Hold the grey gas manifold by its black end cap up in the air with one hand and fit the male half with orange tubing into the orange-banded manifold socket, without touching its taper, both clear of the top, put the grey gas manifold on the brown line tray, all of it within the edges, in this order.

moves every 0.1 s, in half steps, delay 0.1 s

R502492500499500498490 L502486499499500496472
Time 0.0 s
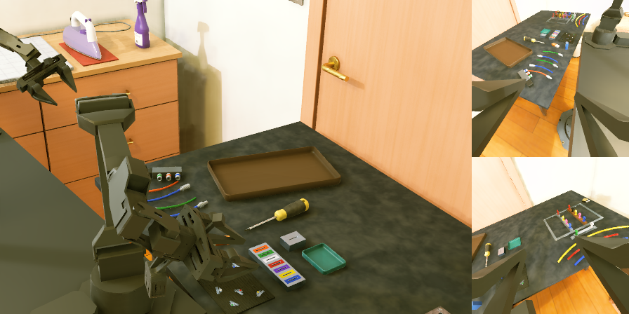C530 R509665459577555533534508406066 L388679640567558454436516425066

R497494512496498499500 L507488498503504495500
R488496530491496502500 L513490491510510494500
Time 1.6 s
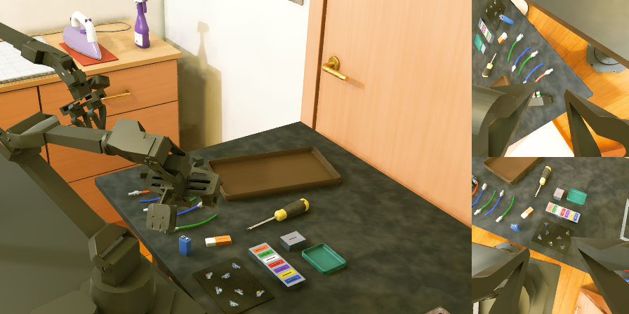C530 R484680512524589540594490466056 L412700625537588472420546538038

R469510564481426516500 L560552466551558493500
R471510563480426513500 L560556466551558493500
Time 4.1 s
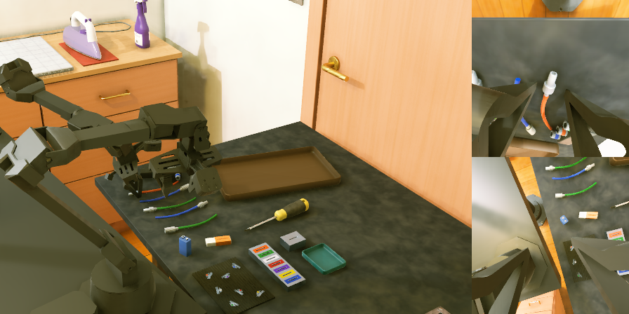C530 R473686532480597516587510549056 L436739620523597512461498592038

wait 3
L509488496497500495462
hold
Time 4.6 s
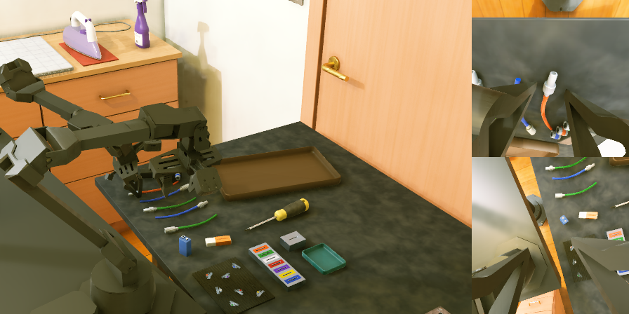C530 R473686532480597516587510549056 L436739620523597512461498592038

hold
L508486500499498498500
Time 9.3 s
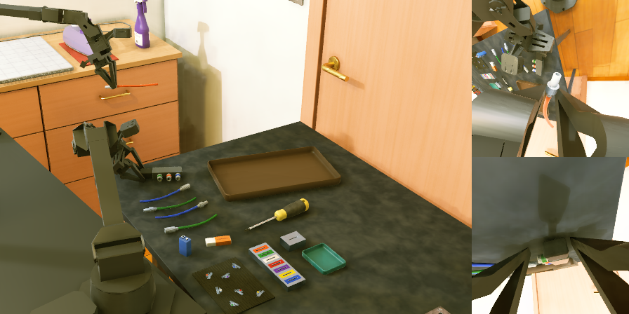C530 R440734639577563508491498600055 L416681668538588473494531595013

hold
hold
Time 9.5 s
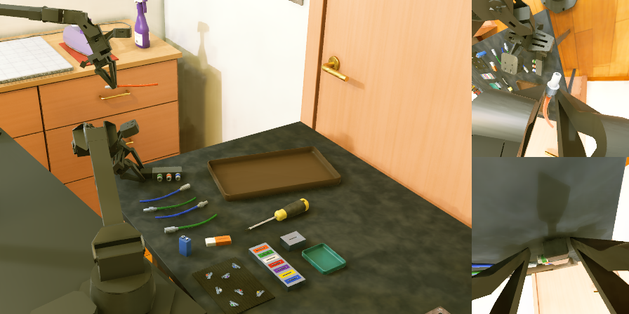C530 R440734639577563509491497600054 L416681668538588473494531595013

R525496508
R520486509501502502500
R522488512500500500500
R525494515
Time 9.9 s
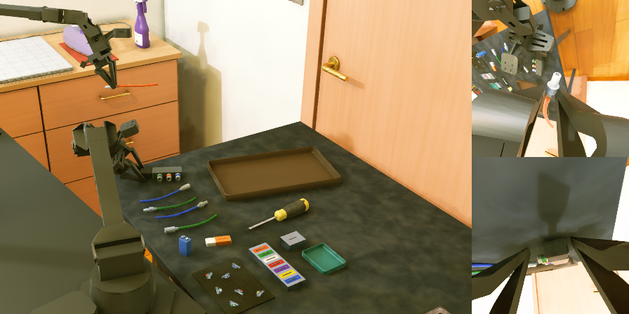C530 R440734639577563509491498600055 L416681668538588473494531595013

R525496515
hold
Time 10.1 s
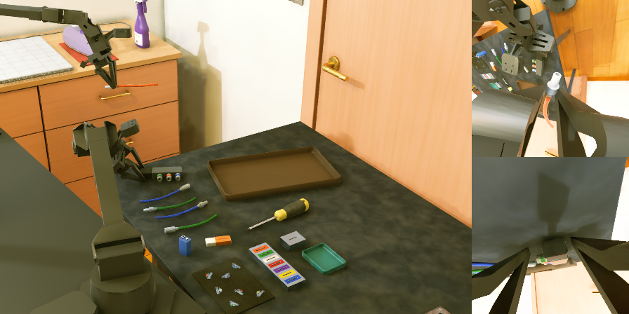C530 R440734639577563509490499599055 L416681668538588473494531595013

hold
hold
hold
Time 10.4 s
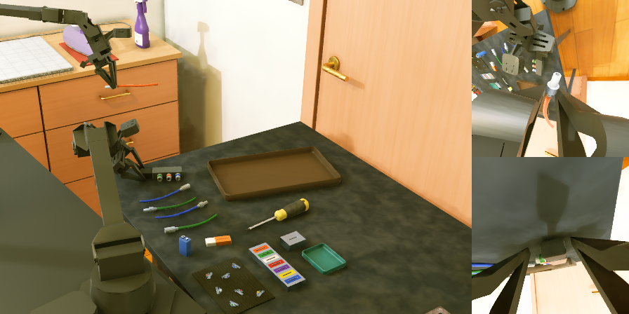C530 R440734639577563509489498599055 L416681668538588473494531595013

R530484510
R536478511504504501500
R542484513502504500500
R550492515
R550494515502504500500
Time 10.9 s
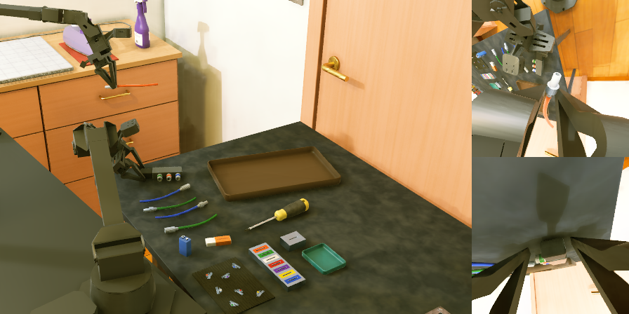C530 R440734639577563509489499599055 L416681668538588473494531595013

R550494515
hold
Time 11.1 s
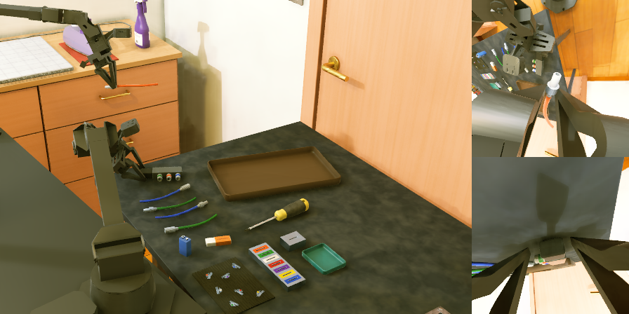C530 R440734640577563510488499599055 L416681668538588473494531595013

hold
hold
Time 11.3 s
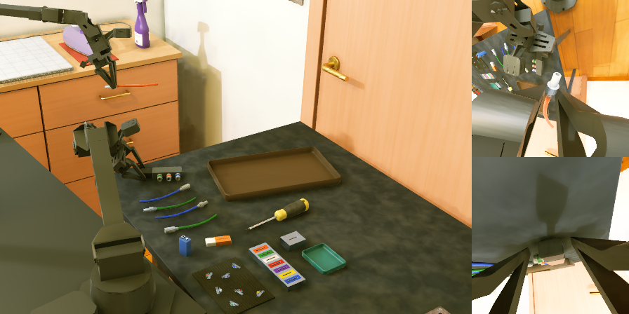C530 R440734640577563510487499599056 L416681668538588473494531595013

hold
hold
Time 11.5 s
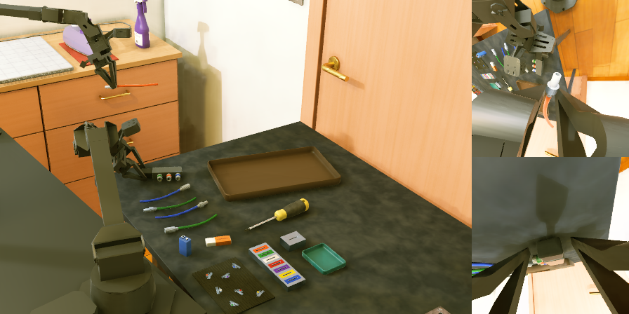C530 R440734640577563510487499599056 L416681668538588473494531595013

R544486505
R543478503502506500500
R545478501502504500500
R547480504
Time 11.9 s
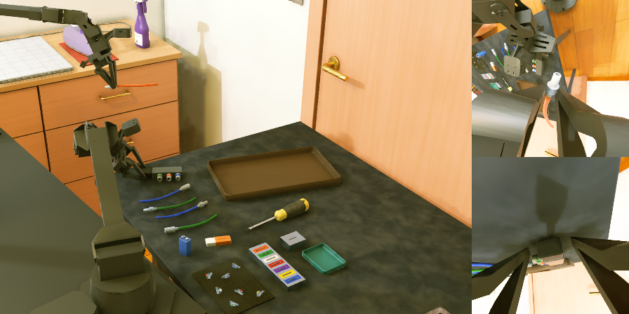C530 R441734640577563510487499599056 L416681668538588473494531595013

R547480504
R547480504
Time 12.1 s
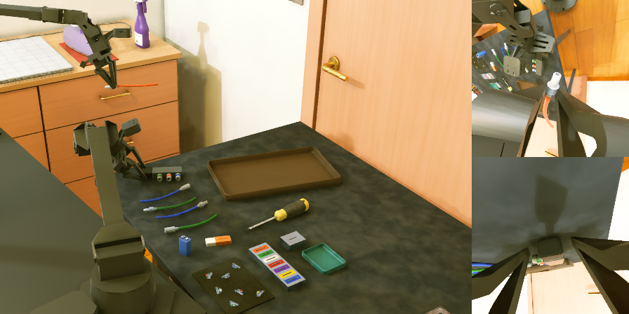C530 R441734640576563511486499599056 L416681668538588473494531595013

hold
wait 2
R547480504502508500460
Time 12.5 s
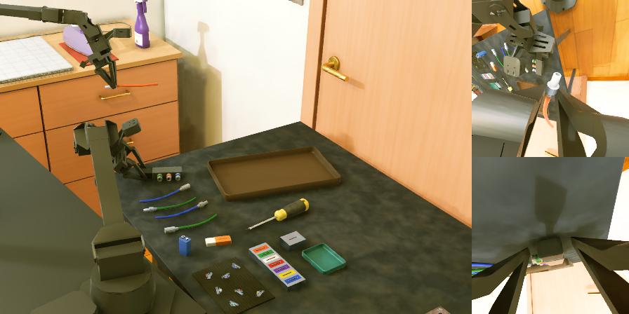C530 R441734640576563512486499599056 L416681668538588473494531595013

R547480504502508500460
R543480503502508500465
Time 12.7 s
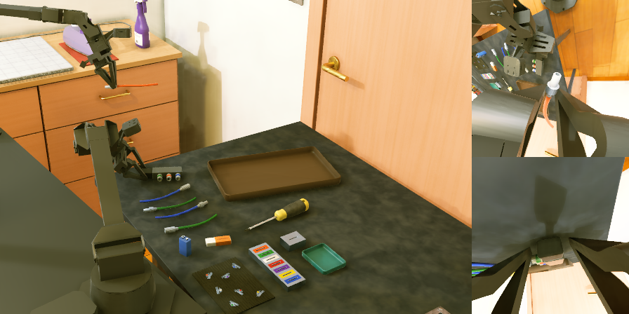C530 R441734640576563512486499599036 L416681668538588473494531595013

hold
R516480502502502500500
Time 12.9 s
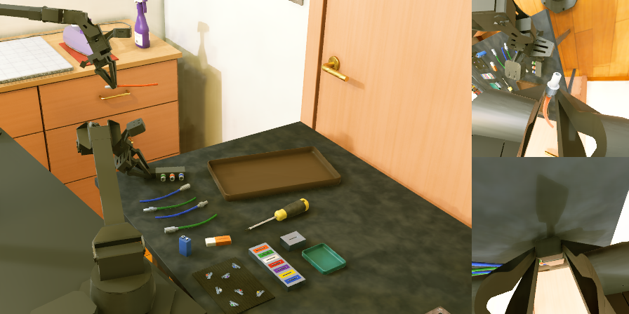C530 R445734640577563510488500599028 L416681668538588473494531595013

hold
R505480503
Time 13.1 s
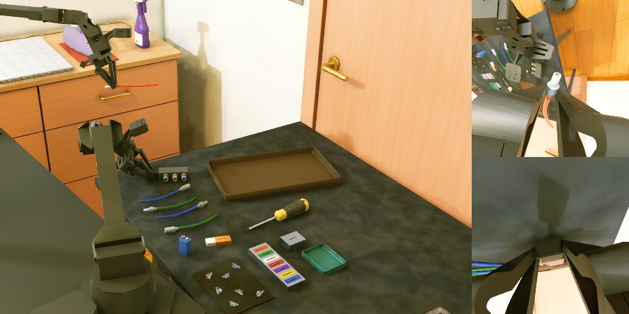C530 R446734640577563509489500599028 L416681668538588473494531595013

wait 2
R505466503
R503448503
R500420498501498502500
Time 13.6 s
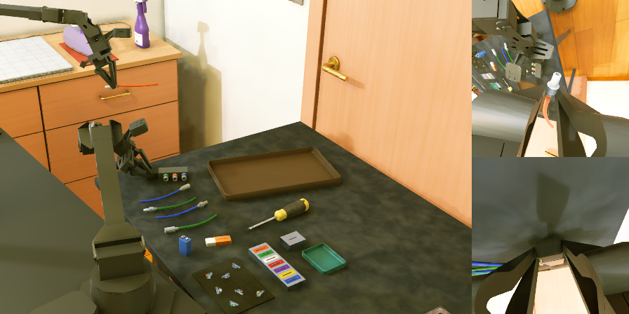C530 R446734640577563509488500599028 L416681668538588473494531595013

R493388494500494502500
R478362488493482504500 L503476497498502493500
